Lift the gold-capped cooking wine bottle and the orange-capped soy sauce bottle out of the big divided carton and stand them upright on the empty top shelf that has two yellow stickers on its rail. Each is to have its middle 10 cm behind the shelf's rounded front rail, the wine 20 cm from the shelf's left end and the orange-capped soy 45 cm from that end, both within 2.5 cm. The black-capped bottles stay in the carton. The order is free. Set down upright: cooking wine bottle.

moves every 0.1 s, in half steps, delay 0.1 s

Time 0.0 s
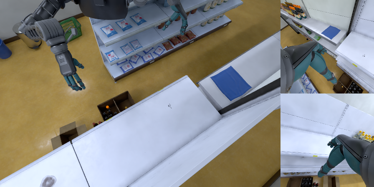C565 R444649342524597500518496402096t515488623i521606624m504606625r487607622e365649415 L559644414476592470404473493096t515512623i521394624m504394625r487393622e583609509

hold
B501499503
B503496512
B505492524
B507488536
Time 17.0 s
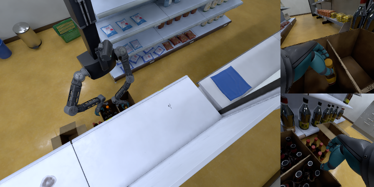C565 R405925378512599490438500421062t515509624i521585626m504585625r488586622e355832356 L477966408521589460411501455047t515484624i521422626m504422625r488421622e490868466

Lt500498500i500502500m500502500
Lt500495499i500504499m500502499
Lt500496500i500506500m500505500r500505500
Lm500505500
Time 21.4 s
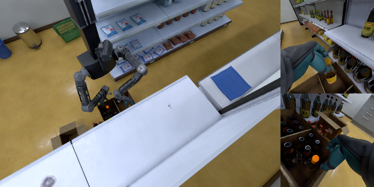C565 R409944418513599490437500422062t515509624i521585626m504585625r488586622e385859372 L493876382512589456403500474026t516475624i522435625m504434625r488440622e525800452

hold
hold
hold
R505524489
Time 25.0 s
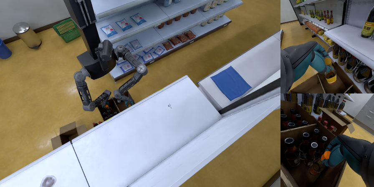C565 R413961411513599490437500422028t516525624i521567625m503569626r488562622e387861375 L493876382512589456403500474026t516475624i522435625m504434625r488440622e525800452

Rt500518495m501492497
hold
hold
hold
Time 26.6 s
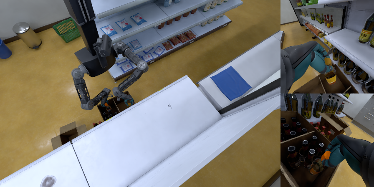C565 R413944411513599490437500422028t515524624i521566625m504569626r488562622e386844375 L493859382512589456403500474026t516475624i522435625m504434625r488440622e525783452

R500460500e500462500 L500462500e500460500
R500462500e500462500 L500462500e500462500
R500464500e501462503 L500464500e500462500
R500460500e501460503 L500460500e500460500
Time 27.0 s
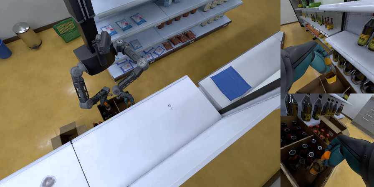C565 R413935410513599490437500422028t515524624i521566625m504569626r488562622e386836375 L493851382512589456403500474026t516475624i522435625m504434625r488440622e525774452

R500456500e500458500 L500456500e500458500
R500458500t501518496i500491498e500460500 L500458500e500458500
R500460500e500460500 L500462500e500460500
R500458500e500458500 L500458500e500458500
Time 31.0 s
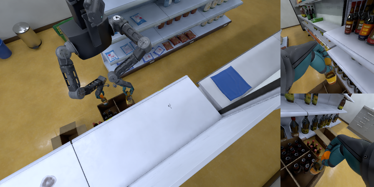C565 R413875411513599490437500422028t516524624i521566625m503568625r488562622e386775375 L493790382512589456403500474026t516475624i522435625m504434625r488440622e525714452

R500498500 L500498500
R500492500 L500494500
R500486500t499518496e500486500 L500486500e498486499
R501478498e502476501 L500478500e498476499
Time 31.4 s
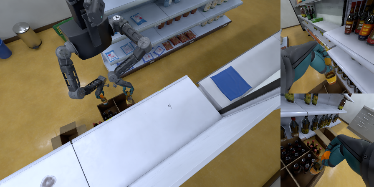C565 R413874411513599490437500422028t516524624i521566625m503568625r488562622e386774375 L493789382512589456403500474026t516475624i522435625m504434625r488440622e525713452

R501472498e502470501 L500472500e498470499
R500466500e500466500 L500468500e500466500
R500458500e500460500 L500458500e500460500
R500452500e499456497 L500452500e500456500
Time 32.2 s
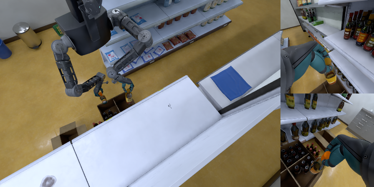C565 R413857410513599490437500422028t515524625i521566625m503568625r488562622e386757375 L493772382512589456403500474026t516475624i522435625m504434625r488440622e525696452

R502458501e502458501 L500458500t501481494i498512496m501505498e500458500
R500456500e500458500 L500458500e500458500
R500456500e500458500 L500456500e500456500
R500456500e500458500 L500456500e500456500
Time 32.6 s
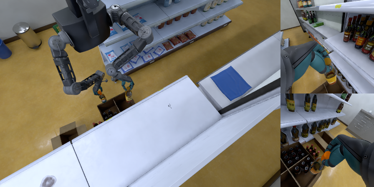C565 R413848411513599490437500422028t515524625i521566625m503568625r488562622e386748375 L493763382512589456403500474026t515474624i521435625m505433625r488440622e525686452

R500458500e500458500 L500458500e500458500
R500456500e500458500 L500458500e500458500
R500458500t500519494i500492498e500458500 L500458500e500458500
R500460500e502460501 L500460500e500458500
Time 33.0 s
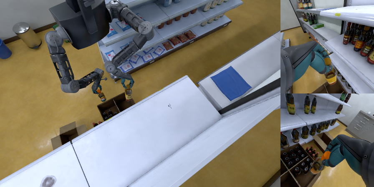C565 R413838411513599490437500422028t515524625i521566625m503568625r488562622e386739375 L493754382512589456403500474026t515474624i521435625m505433625r488440622e525677452

R500462500e500460500 L500460500e500460500
R500460500e499460502 L500460500e500460500
R501456498e500458500 L500456500e500458500
R501458498e500458500 L500458500e500458500
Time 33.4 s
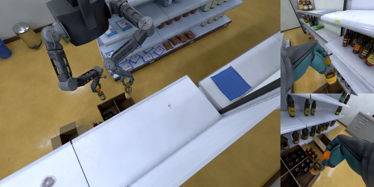C565 R413830411513599490437500422028t515524624i521566625m503568625r488562622e386730375 L493745382512589456403500474026t515474624i521435625m505433625r488440622e525668452

R500456500e500458500 L500456500e500458500
R499458502e500458500 L500458500e500458500
R500456500e500458500 L500458500e500458500
R501458498e500458500 L501460498e500460500
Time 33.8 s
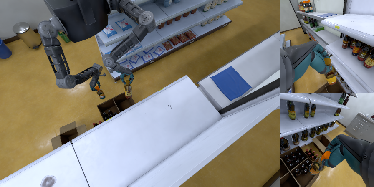C565 R413820411513599490437500422028t515524624i521566625m503568625r488562622e386721375 L493736382512589456403500474026t515474624i521435625m505433625r488440622e525659452

R500458500e500458500 L500458500e500458500
R500458500e500458500 L500458500e500458500
R500458500e500458500 L500458500e500458500
R500456500e500458500 L500456500e500458500
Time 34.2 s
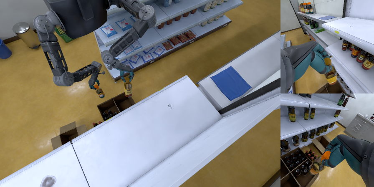C565 R413811411513599490437500422028t515524624i521566625m503568625r488562622e386712375 L493727382512589456403500474026t515474624i521435625m505433625r488440622e525650452

R500458500e500458500 L500458500e500458500
R500458500e500458500 L500458500e500458500
R500458500e500458500 L500458500e500458500
R500456500e500458500 L500456500t502482495m500506498e500456500
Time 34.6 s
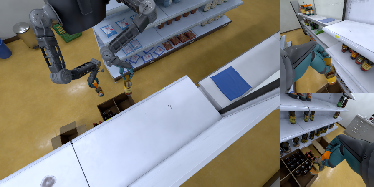C565 R413802411513599490437500422028t515524624i521566625m503568625r488562622e386702375 L493717382512589456403500474026t515474624i521435625m505433625r488440622e525641452

R500458500e500458500 L500458500e500458500
R500458500e500458500 L500458500e500458500
R498462499e501460503 L500462500e498460499
R500468500e501462506 L500468500e498464499
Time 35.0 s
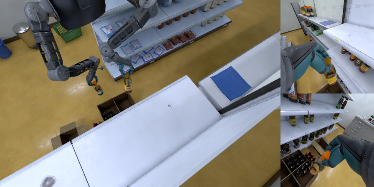C565 R413793411513599490437500422028t515524624i521566625m503568625r488562622e386693375 L493708382512589456403500474026t515474624i521435625m504433625r488440622e525632452

R500476500e502472504 L500476500e498472499
R500484500e502482501 L500484500e498482499
Re500492500
L500496500
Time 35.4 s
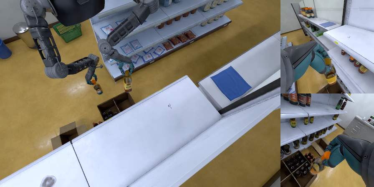C565 R413789411513599490437500422028t515524624i521566625m503568625r488562622e387689376 L493704382512589456403500474026t515474624i521435625m504433625r488440622e525628451

hold
R500496500
R501496498
hold
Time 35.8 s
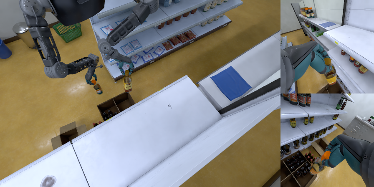C565 R413789411513599490437500422028t515524624i521566625m503568625r488562622e387689375 L493704382512589456403500474026t515474624i521435625m504433625r488440622e525628452

hold
hold
hold
hold
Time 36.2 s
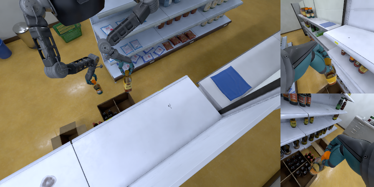C565 R413789410513599490437500422028t515524624i521566625m503568625r488562622e387689375 L493704382512589456403500474026t515474624i521435625m504433625r488440622e525628452

hold
R514484485500496500500 L508490498500502500500
R528470470500492500500 L517480499500504500500
R542458455500490500500 L525472497500506500500
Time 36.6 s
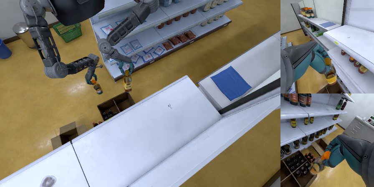C565 R415786409513599491439500421028t515524624i521566625m503568625r488562622e387686373 L494703382511589456403500475026t515474624i521435625m504433625r488440622e526626453

R547452451499488502500 L525470497500506500500
R555444445499486502500 L527466498500506500500
R558438440500484500500t501518496i499492498m501490496 L532462498500506500500
R561436436500484500500 L537460497500508500500
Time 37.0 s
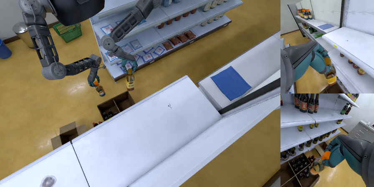C565 R426776398513599492447500415028t515524624i521566625m503568625r488562622e390676365 L500696382509589455402500479026t515474624i521435625m504433625r488440622e530621458

R562436435500484500500 L538458495500508500500
R562436437500484500500 L540456496500508500500
R561436436500484500500 L542452497500510500500
R562438437500484500500 L542452497500510500500
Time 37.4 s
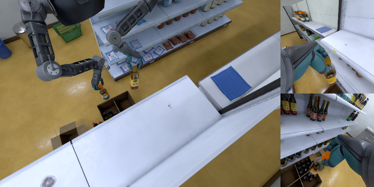C565 R439762384514599493458500409028t516524624i521566625m504568625r488562622e391663358 L508687381507589455401500485026t515474624i521435625m504433625r488440622e535615466

R563436436500484500500 L542452497500508500500
R562436435500484500500 L542454497500508500500
R562436435498484499500 L543454496500510500500
R559434438500484500500 L543452496500510500500
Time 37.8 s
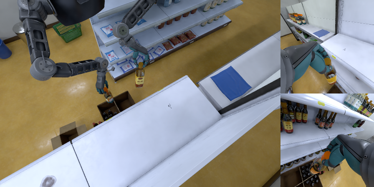C565 R453748370515599495469500405028t516524624i521566625m504568625r488562622e392651354 L517677380503589455400500492026t515474624i521435625m504433625r488440622e539611475

R558430440500484500500 L543452496500510500500
R556424443500484500500 L544454494498510499500
R554420451500484500500 L544456494498508499500
R550412458500484500500 L546458491500508500500
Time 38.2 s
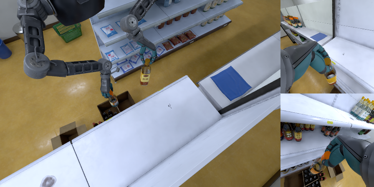C565 R466733358515599497481500402028t516524624i521566625m504568625r488562622e391640351 L527667379500589454400500500026t515474624i521435625m504433625r488440622e541608482

R544406464500484500500 L547462484500510500500
R538402472500484500500 L549466481500510500500
R533400481500484500500 L549470478500508500500
R529396487500486500500 L552474473498508499500
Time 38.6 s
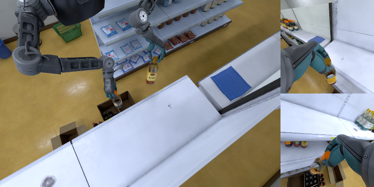C565 R475713351515599499493500400028t516524624i521566625m504568625r488562622e389629350 L537659376497589455400500507026t515474624i521435625m504433625r488440622e542607486

R527394491500486500500 L551480470498508499500
R526394495500486500500 L550486468500506500500
R525394494500486500500t499519495 L548490464500506500500
R527394491500486500500 L547496461500506500500
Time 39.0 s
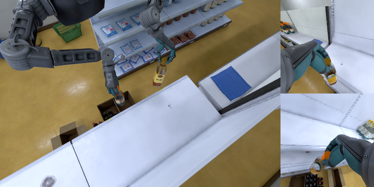C565 R481690349515599500504500400028t516524624i521566625m504568625r488562622e387619351 L548655369495589455401500512026t515474624i521435625m504433625r488440622e542608484

R529396487500484500500 L547500458497504501500
R540402478500482500500 L546502456498504499500e488506469
R550412465500482500500 L545506457498504499500
R560432448500480500500 L545506457498504499500
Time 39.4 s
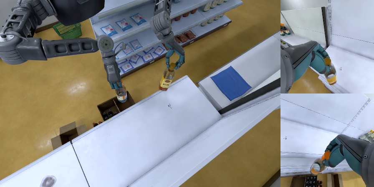C565 R488668346515599502516500401028t515524624i521566625m504568625r488562622e388611352 L558656360493589455401500516026t515474624i521435625m504433625r488440622e540610477

R568454436501480498500 L542508458500504500500
R571478426501480498500 L539508460500504500500
R573498423498482499500 L538506462
R572512422498484499500 L535508465498502499500
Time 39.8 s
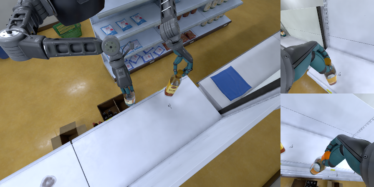C565 R503660332514599505531501405028t515524624i521566625m504568625r488562622e399612355 L567657352491589456402500519026t515474624i521435625m504433625r488440622e536614468

R569514423498484499500 L532506468498502499500
R562516430498486499500 L528506473498502499500
R554514439498488499500 L525502475498502499500
R545512450499490497500 L523504479500502500500
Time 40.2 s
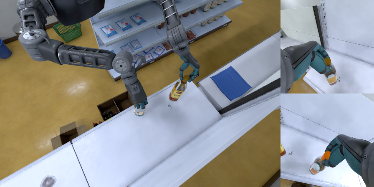C565 R518663316513599507542501409028t515524624i521566625m504568625r488562622e414618361 L574659345491589455402500521026t515474624i521435625m504433625r488440622e532618461

R535510463498492499500t501519495 L519502481
R520508479498496499500
hold
hold
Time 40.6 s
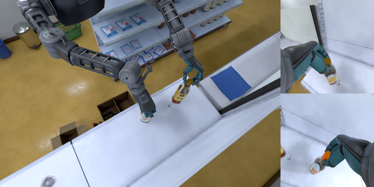C565 R524664310514599508546500411028t515524624i521566625m504568625r488562622e422621366 L577660342490589456402500521026t515474624i521435625m504433625r488440622e529620457

hold
hold
hold
L501498498
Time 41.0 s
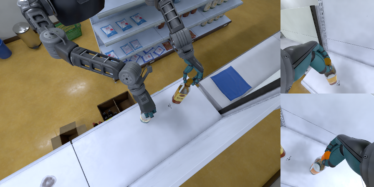C565 R524664310514599507546500411028t515524624i521566625m504568625r488562622e422621366 L577659342490589456402500521026t515474624i521435625m504433625r488440622e529619457

hold
L501498498
hold
hold
